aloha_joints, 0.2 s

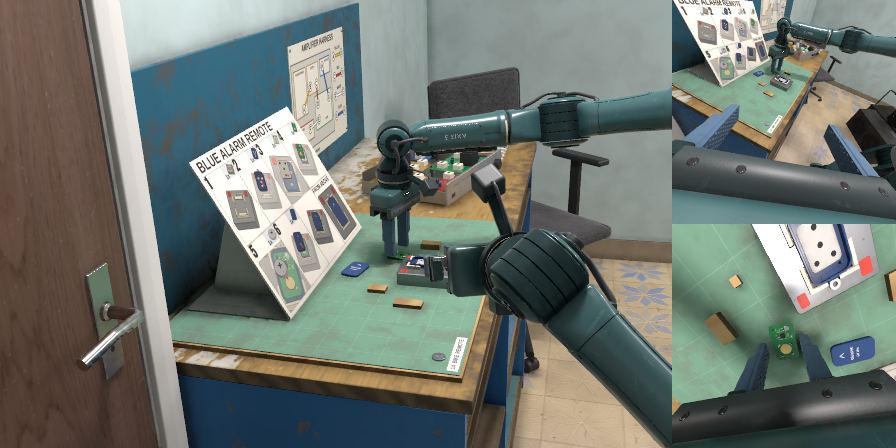R joints 69 47 -67 54 -106 87 -147, 562 -441 40, 0 -1 -100, 48 88 -1, 40. L joints 32 34 -11 111 -79 79 -39, 446 111 249, 12 -93 -34, -99 -13 2, 110. Torso joints 428. Base. Camera 516 854 578, 12 -93 -35, -99 -10 -6
[0.565, 0.602, -0.199, 1.930, -1.384, 1.384, -0.675, 1.00, 1.197, 0.819, -1.169, 0.937, -1.854, 1.520, -2.570, 0.37, 0.428, 0.000, 0.000, 0.000]

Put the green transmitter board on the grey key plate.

[0.565, 0.602, -0.199, 1.931, -1.384, 1.384, -0.675, 1.00, 1.182, 0.812, -1.172, 0.928, -1.855, 1.499, -2.571, 0.37, 0.428, 0.000, 0.000, 0.000]
